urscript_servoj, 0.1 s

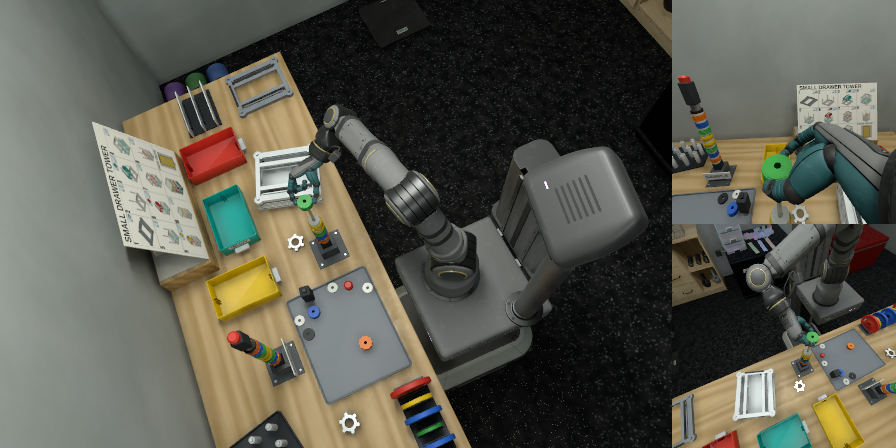R joints 29 15 -50 104 67 86 -57, 324 -272 1104, 28 65 -70, 92 -40 0, 20, tips 12 18 104, 13 64 105, 5 37 55. Torso joints 556. Base. Camera 290 330 2268, -1 -40 -92, -91 38 -16
servoj([0.5032, 0.2688, -0.8681, 1.8210, 1.1613, 1.5075, -0.9987])
rq_move(191)
set_thumb([0.012, 0.018, 0.104])
set_index([0.013, 0.064, 0.105])
set_middle([0.005, 0.037, 0.055])
set_torso([0.556])
set_base([0.000, 0.000, 0.0000])

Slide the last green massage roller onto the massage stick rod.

servoj([0.5075, 0.2858, -0.8637, 1.8427, 1.1753, 1.4971, -1.0310])
rq_move(239)
set_thumb([0.013, 0.023, 0.103])
set_index([0.013, 0.058, 0.104])
set_base([0.000, 0.000, 0.0001])
